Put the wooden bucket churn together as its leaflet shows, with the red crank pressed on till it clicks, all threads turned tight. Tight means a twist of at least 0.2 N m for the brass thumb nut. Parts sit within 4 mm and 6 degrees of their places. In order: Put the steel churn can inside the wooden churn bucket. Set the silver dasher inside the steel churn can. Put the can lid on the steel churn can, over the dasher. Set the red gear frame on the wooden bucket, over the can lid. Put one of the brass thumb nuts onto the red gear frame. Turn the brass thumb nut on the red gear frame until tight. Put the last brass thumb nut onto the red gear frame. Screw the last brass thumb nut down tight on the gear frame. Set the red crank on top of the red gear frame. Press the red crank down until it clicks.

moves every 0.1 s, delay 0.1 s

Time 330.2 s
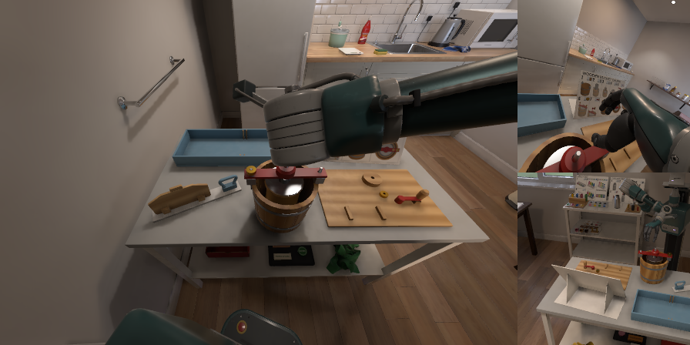C547 R532559334507584553563455563046t515516624i524577625m506578625r490541566l478540559e585500262

R550514505507503501500e536521481
R550514505502503501500e536521477
R550513505501503501500e534522475
R550513506501503502500e535528473
R551513506500503502500e536536472
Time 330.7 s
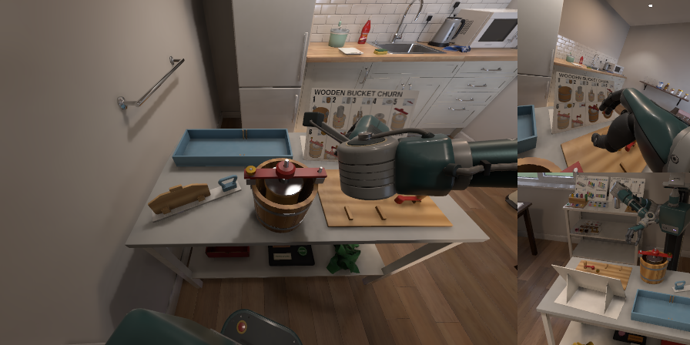C547 R560566338508579561567451555046t515516624i524577625m506578625r490541566l478540559e604512250

R551513506500503502500e533542472
R551513506499503502500e526536472
R551513507495503503500e518525474
R550513508489503503500e513520480
R548517508485503503500e509516487
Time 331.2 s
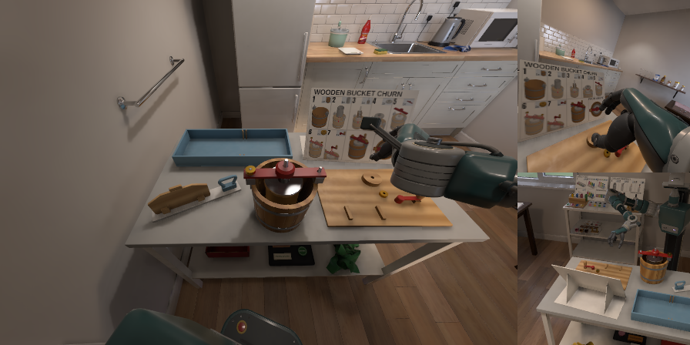C547 R589574342507583556573457554046t515516624i524577625m506578625r490541566l478540559e617529236

R545524507483504504500e503509498
R541530507483504504500e500505506
R533537506483503503500e500512513
R525543505483503503500e499516520
R517547504484504502500e496512524
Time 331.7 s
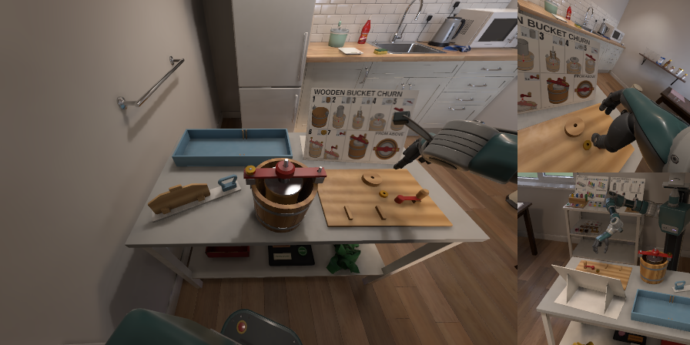C547 R611591344503596526578481559046t515516624i524577625m506578625r490541566l478540559e617534241

R509546503485504502500e493509527
R503542502487503502500e492510527
R500535501489502501500e492510524
R499528500493501500500e494510518
R499519499497501500500
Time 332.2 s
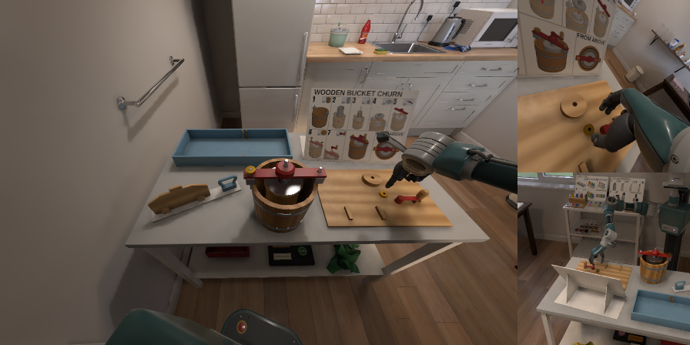C547 R615614345500600502582499558046t515516624i524577625m506578625r490541566l478540559e613539253

R499509499
hold
hold
hold
hold
R499509498t500502500i500499500m500499500
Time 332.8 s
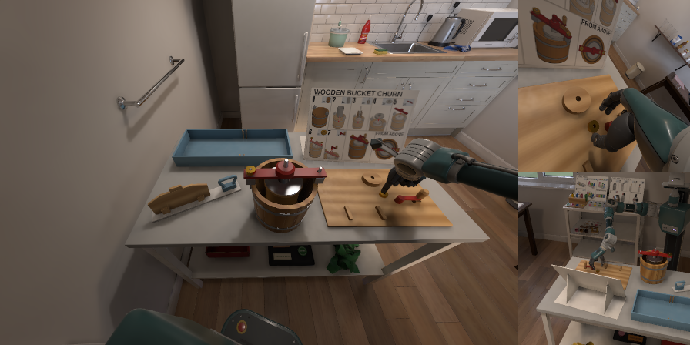C547 R615618345500600500582500557046t515516624i524577625m506578625r490541566l478540559e613540254

R498519498t500507499i500497499m500497499r500500499l501500499
R498522498t500503500i500499500m500499500r500499500l501500500e502519502
R499517499t500499500e502518501
R500509499r500500501
R499502500500500500500t500498500
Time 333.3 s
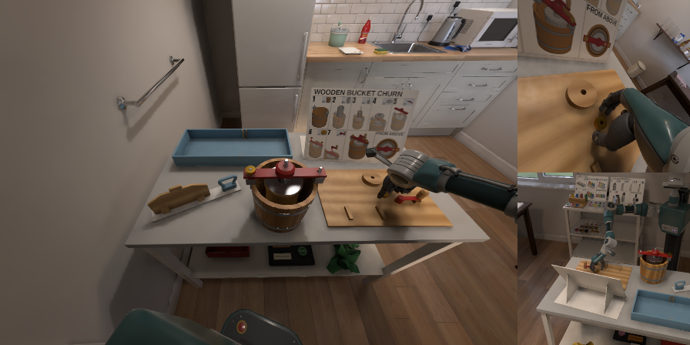C547 R615627344500600500582500557043t515518624i524576625m506576625r490540566l479539559e614547255

hold
R498499499
hold
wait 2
R500499499t500505500i500495500m500495500
hold
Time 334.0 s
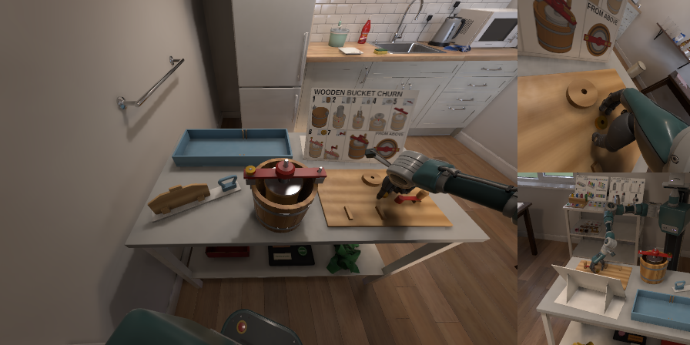C547 R615627344500600500582500557044t515517624i524576625m506576625r490540566l479540559e614547255

Ri500495500m500495500
R499499499t500504500i500495500m500495500
Ri500495500m500495500
Rt500504500i500495500m500495500
Rt500504500i500495500m500495500
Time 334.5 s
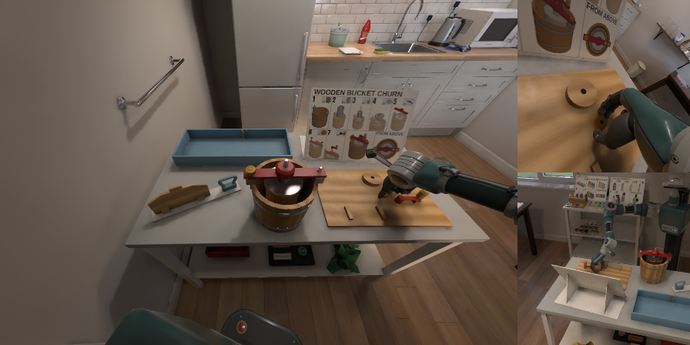C547 R615627344500600500582500557027t515524624i524567625m506567625r490540566l479540559e614547255

Rt500504500i500495500m500495500
Rt500504500i500495500m500495500
Rt500499500i500494500m501500500
Rt500504499i500498499m500498499
Rt501509498i499497499m500496498r500500498l500500499
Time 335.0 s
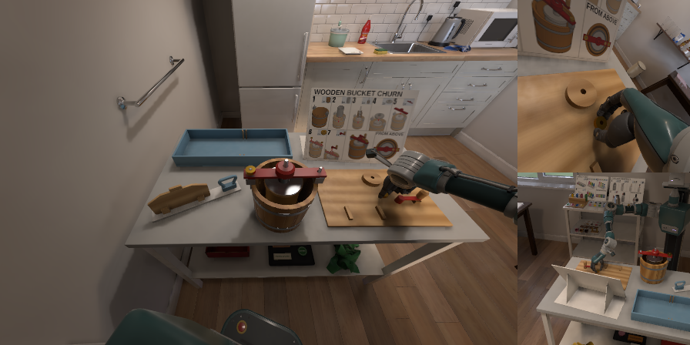C547 R615626344500600500582500557023t515525625i524561626m506564626r490540566l479540559e614547255

Rt501512497r500500497l500500497
R498497499t501510498i499497499
R494485498500497500500t501510498i499495498m500495498r500500497
R489472497500493500500m500494498r500500497l500500498
R477465495500489500500l500500498
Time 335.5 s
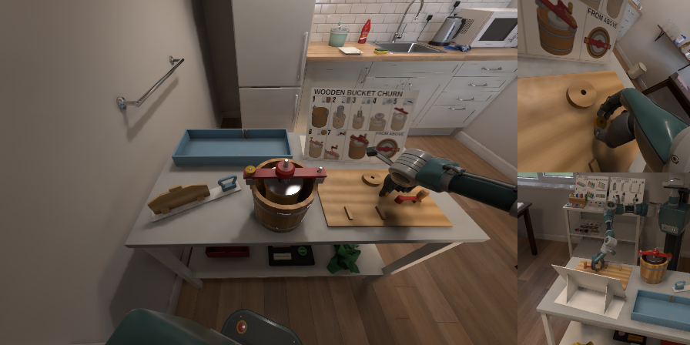C547 R613623344500600500580500560020t515527624i524562625m506564625r491540563l479540556e614546253

R466464493500486500500t500510498r500500497l500501498e502483489
R459465492500484500500t500511497l501501498e500482492
R456468492500484500500t500512497r500500497l500501498
R455469492500484500500t501513497i499494499m500494498l500501498
R455470491499484500500t501514496m500493497r499501498l500500498
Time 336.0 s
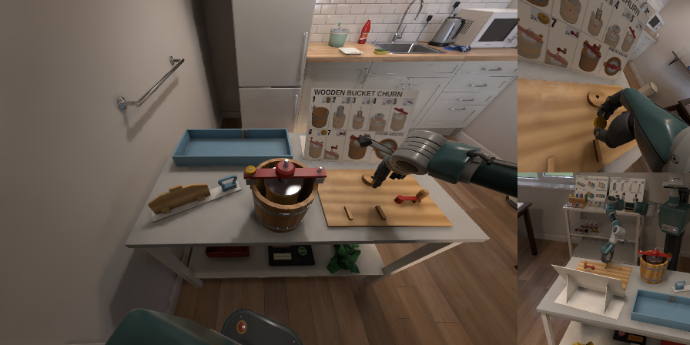C547 R592603340500600500559500581020t515527624i524562625m506563625r491540558l479541553e615536247

R455470491499484500500l500501498
R455471491500484501500i499493498e496485499
R455471491500484501500t501513497r500501499
R455471491500484501500
R455472491500484500500
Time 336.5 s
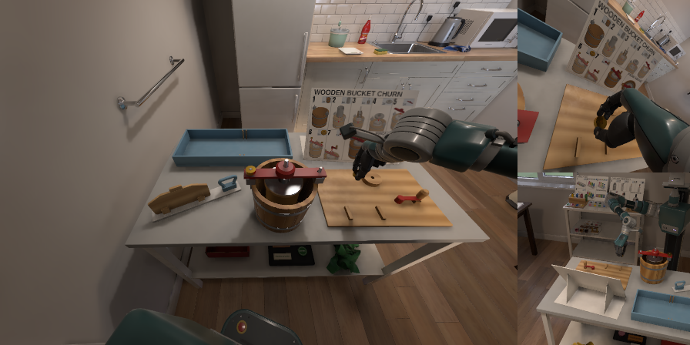C547 R571589336500600500535500594020t516528624i524562626m507563625r490541557l478542551e613530247

R458473491500485500500r500502499
R462475492499487501500e492486505
R467479494499489501500e492487505
R473483495500492500500e493490505
R480487496500496500500e494491504
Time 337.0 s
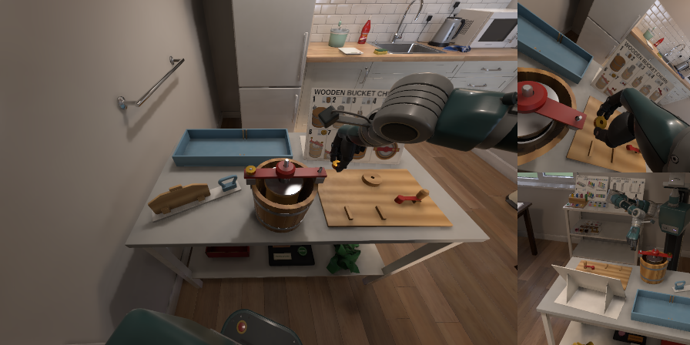C547 R550575332500600500511500599020t516528624i524562626m507563625r490543556l478542551e608521251

R488492497e497496503
Re500500501
hold
hold
hold
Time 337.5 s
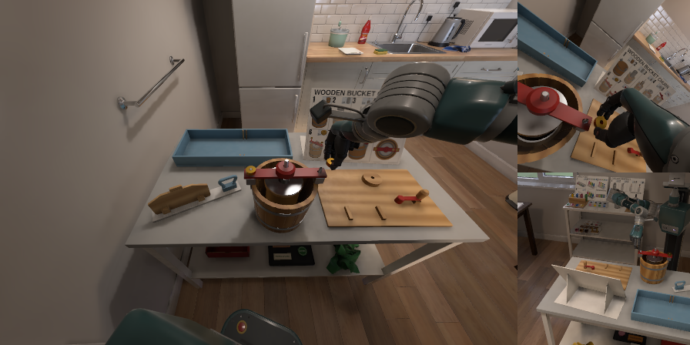C547 R547574331500600500509500600020t516528624i524562626m507563625r490543556l478542551e607520252

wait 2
R492499499
R486500499
R485502499
R488503499
R493502499
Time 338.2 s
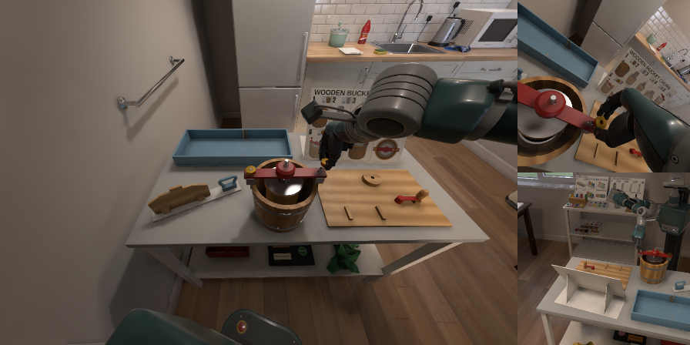C547 R543574331500600500510500600020t516528624i524562626m507563625r490543556l478542551e606519255

hold
hold
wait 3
R499500500
R499502500
R498504499
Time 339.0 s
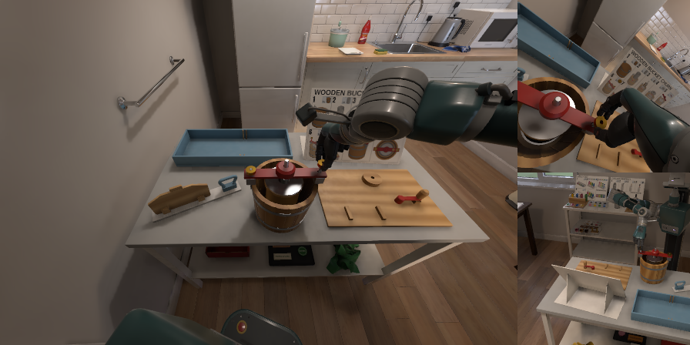C547 R542575331500600500510500600020t516528624i524562626m507563625r490543556l478542551e605519256

R498504499t500513496m499494498
R499504499
R499505499
R499505500
R499505500
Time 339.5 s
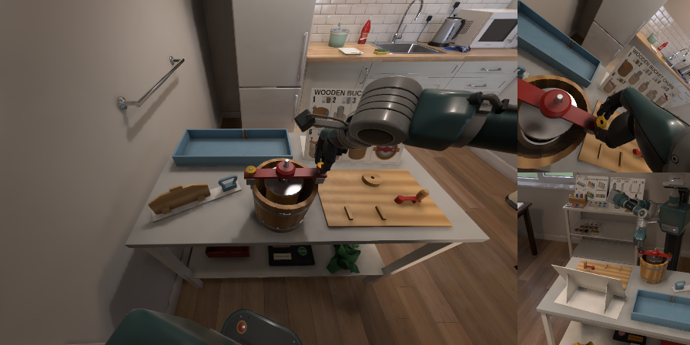C547 R541578331500600500509500600020t515528624i524562626m506563625r490543556l478542551e605520256

R499505500
R499505499
R499505499
R500506499
R499499499
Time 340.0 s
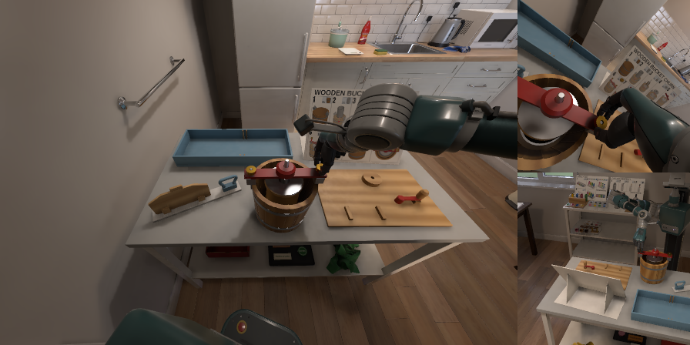C547 R541579331500600500510500600020t515527624i524561625m506562625r490543556l478542551e606521257

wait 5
R500500499t500507499i499497499m500497499
Rt500499500i500499500m500499500
Ri500501500m500501500
Rt500498500i500502500m500502500
Rt500498500i500502500m500503500
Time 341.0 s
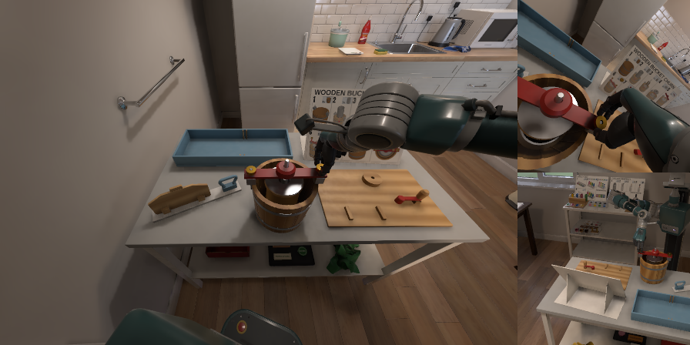C547 R542579331500600500510500600023t515525624i524564626m506564625r490543556l478542551e606521256

Rt500497500i500503500m500503500
Rt500492500i500512499m500509500r500498504l500499503
R498499500t500490500i499515499m500512500
Rt500493500i499511500r500498507l501498506
Rt500497500i500504500l500499503
